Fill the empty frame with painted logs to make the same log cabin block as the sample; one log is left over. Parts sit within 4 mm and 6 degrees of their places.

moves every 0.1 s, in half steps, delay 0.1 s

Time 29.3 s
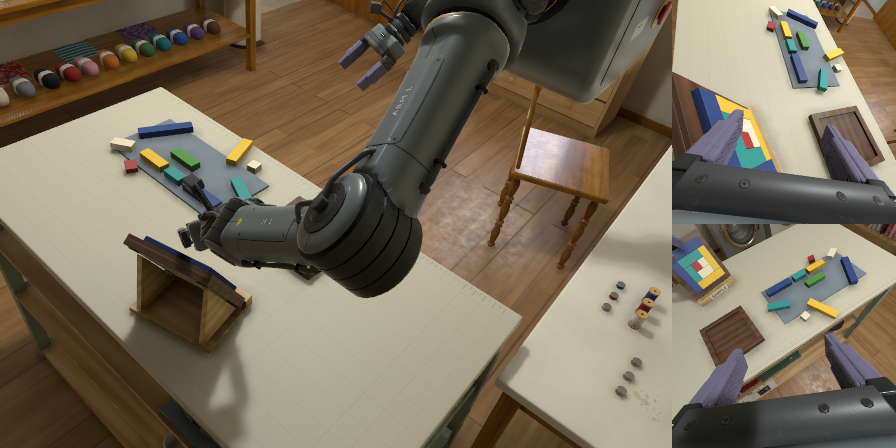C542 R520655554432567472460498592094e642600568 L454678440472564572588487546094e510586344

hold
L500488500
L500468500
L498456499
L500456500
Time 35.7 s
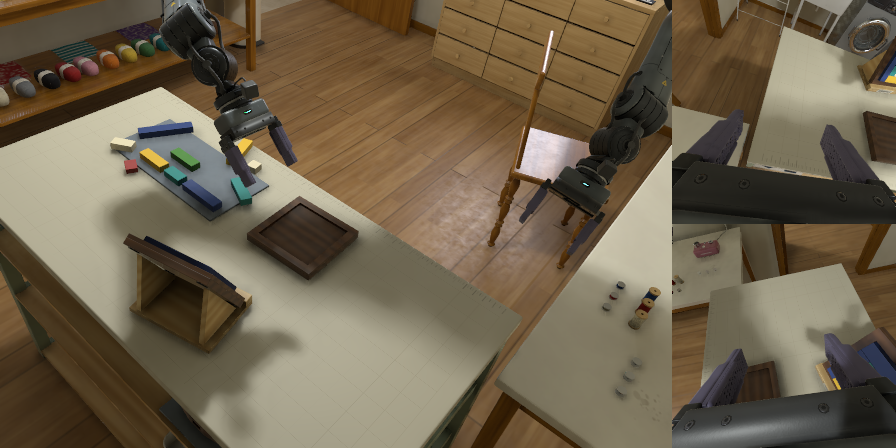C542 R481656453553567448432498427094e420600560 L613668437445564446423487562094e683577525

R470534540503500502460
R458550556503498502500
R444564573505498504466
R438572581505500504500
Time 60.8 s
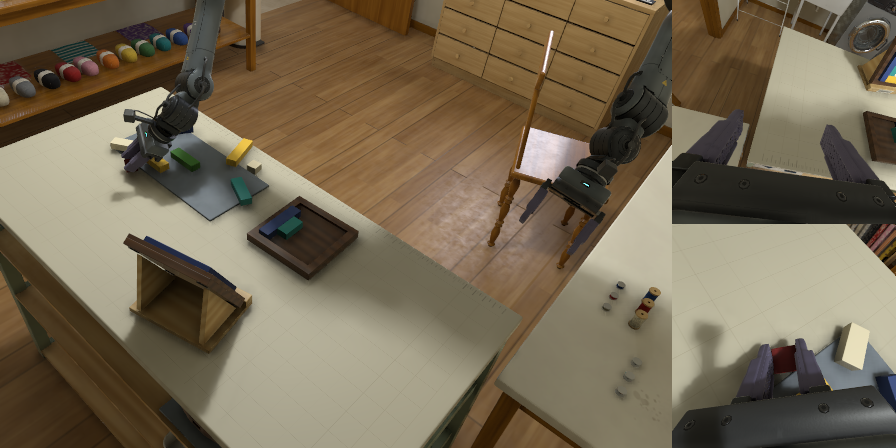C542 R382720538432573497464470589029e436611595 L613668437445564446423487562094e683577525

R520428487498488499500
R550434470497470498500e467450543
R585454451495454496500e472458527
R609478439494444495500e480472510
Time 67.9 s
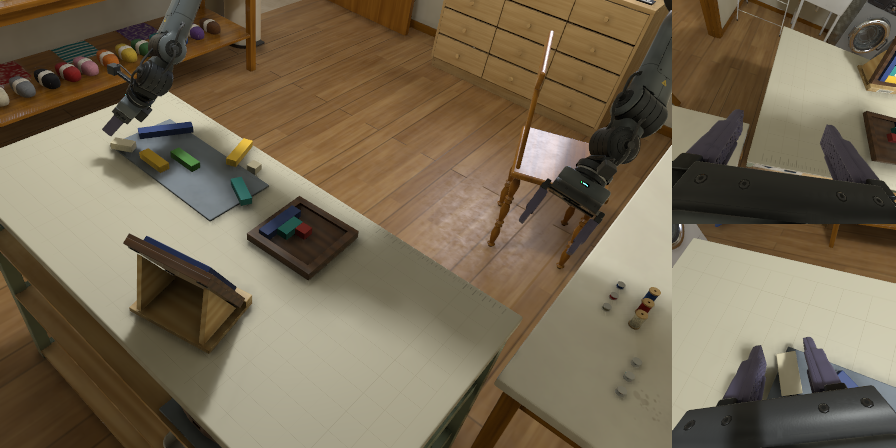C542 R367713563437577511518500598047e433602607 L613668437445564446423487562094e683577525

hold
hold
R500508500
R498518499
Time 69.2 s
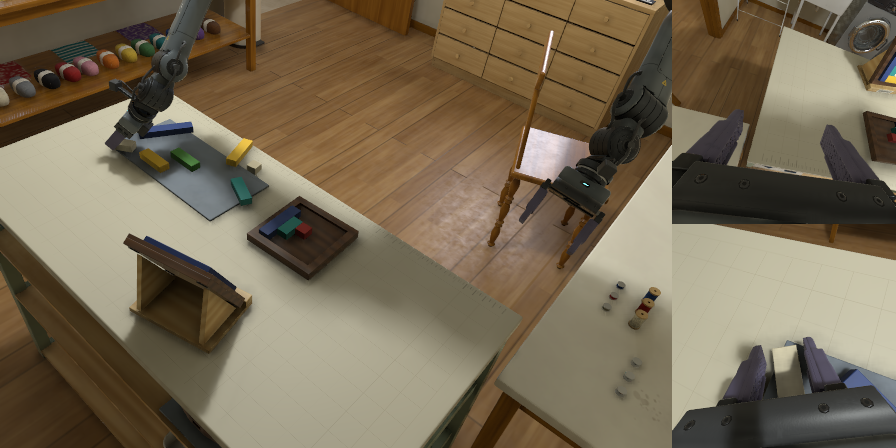C542 R367722562437577512518500598047e435609600 L613668437445564446423487562094e683577525

R500502500500500500460
hold
R500500500500500500460
hold
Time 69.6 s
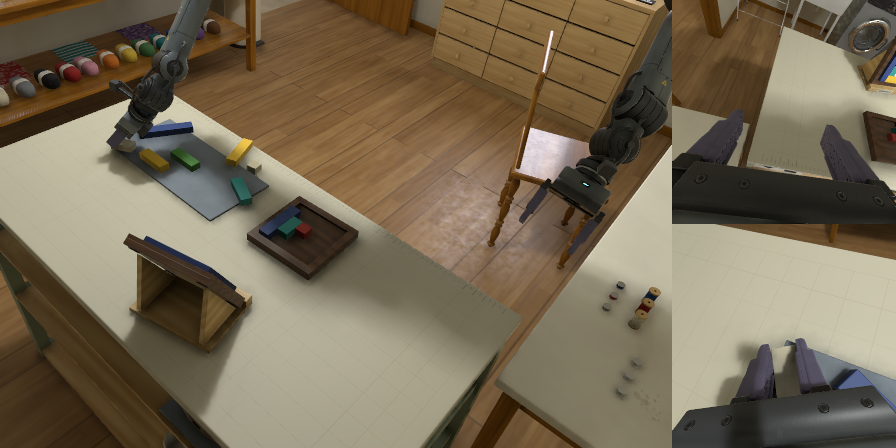C542 R367723562437577512518500598028e435609600 L613668437445564446423487562094e683577525

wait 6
R500486500
R501468498500498500500
R509446492500492500500
R524432478500484500500
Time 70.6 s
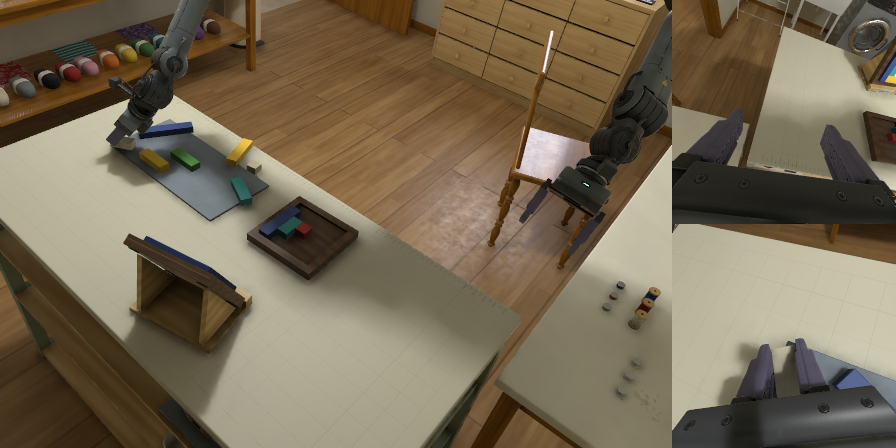C542 R368718561437577511517500599028e433604605 L613668437445564446423487562094e683577525

R551442456500468500500
R580462435500450500500e473454522
R601484423500440500500
R607496418500436500500
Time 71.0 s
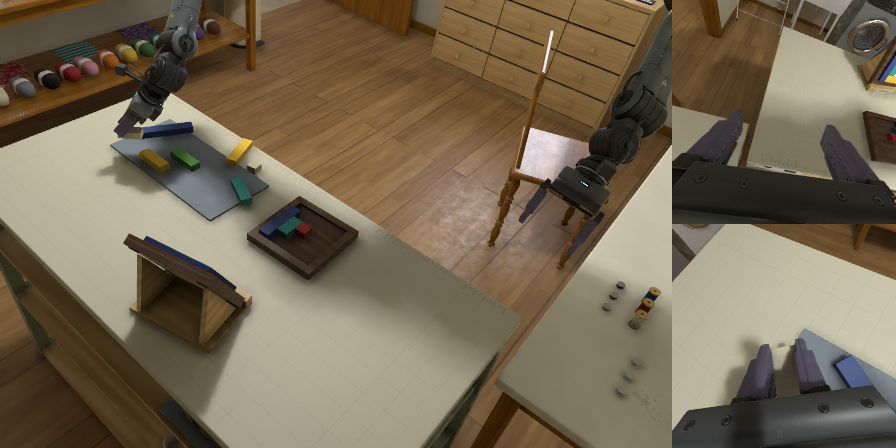C542 R384707549437577489482499598028e427594610 L613668437445564446423487562094e683577525

R608500414500436500500
R610500415500436500500
R613500417498434499500
R613500417498434499500
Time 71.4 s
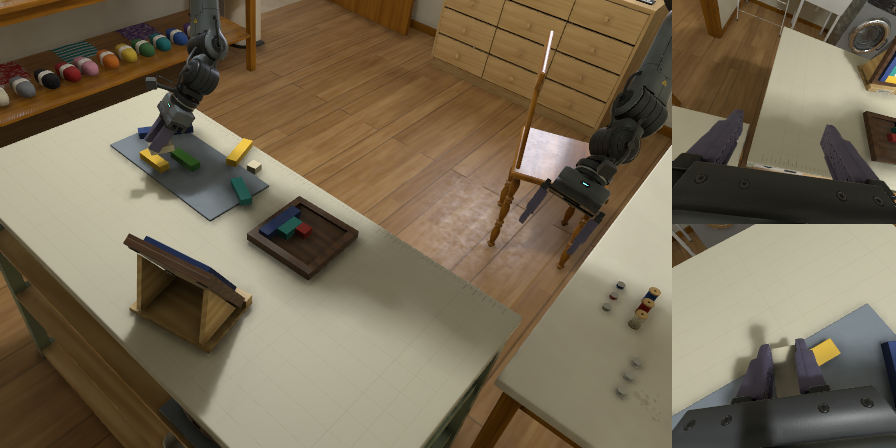C542 R406707533448577464442499582028e425594606 L613668437445564446423487562094e683577525

R612500419498434499500
R614500419498434499500
R615500421500434500500
R618500421500434500500
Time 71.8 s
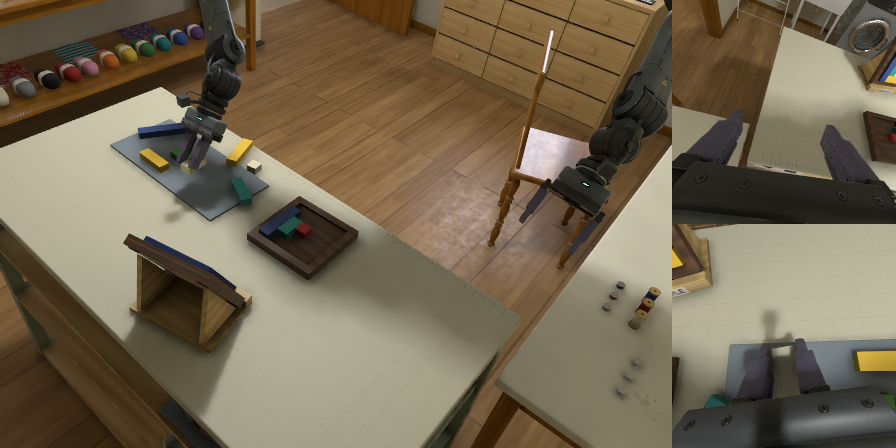C542 R431706515471577443410499544028e425598601 L613668437445564446423487562094e683577525

R616500423500434497500
R615502424500434497500
R617502425501434498500
R617500428501434498500
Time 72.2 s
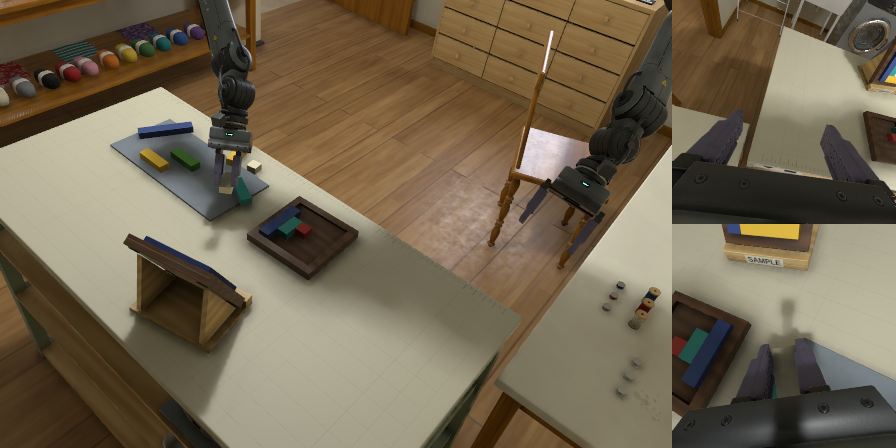C542 R457707499502577436400499495028e426604591 L613668437445564446423487562094e683577525

R614500429501436498500
R613502430501436498500e519536422
R608504434501438498500
R600508441503442500500
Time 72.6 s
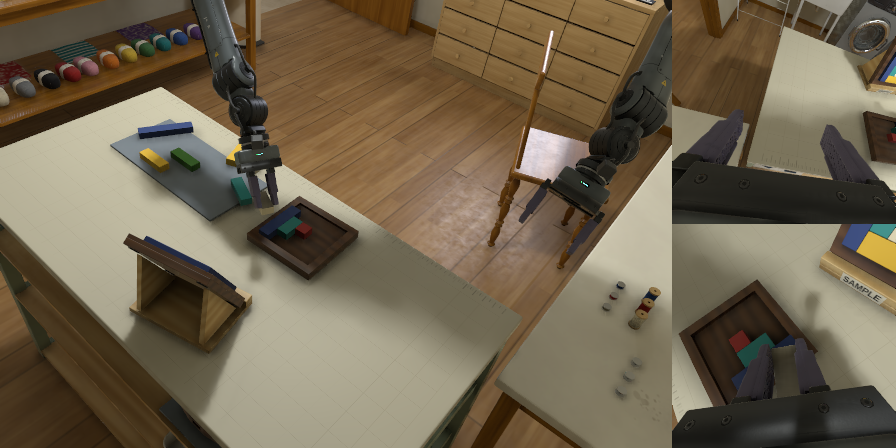C542 R483707484532577445414500449028e430611574 L613668437445564446423487562094e683577525

R584516448502450501500
R570522458500460500500
R543528477501476498500
R517528490503490500500
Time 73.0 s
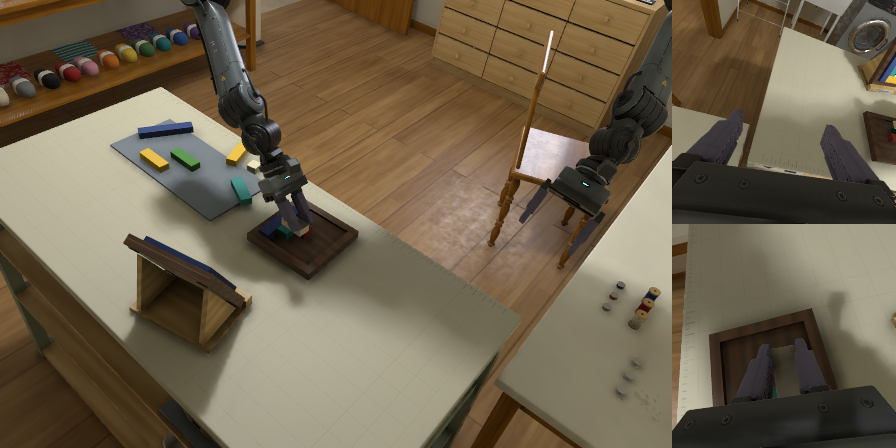C542 R501712474550577460437500422028e437616557 L613668437445564446423487562094e683577525

R503518500
hold
R499500502499500502500
hold
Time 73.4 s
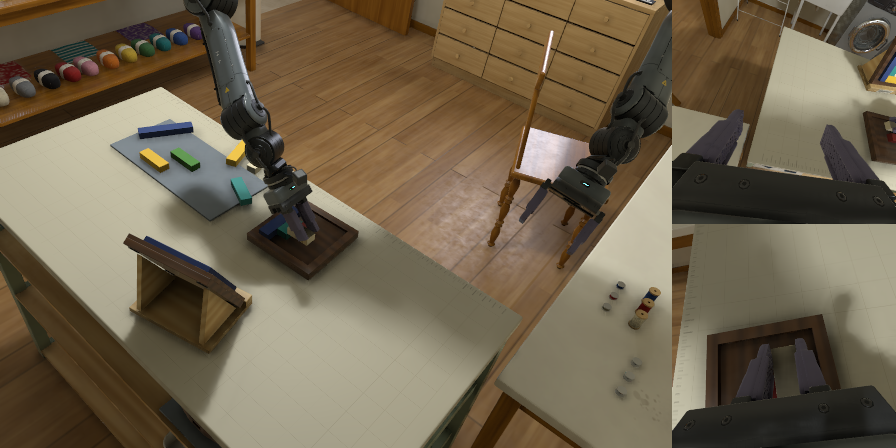C542 R502714474550577461438500421028e439616556 L613668437445564446423487562094e683577525

R500500500500500500500
R500502500
R500512500
R500524500
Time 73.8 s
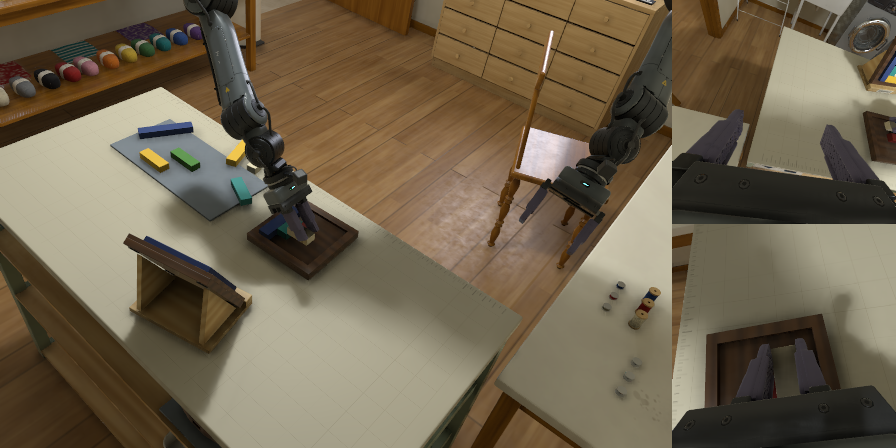C542 R502716474550577461438500421028e439617555 L613668437445564446423487562094e683577525

R500526500
R500520500
R498514503500502500500
R498510506
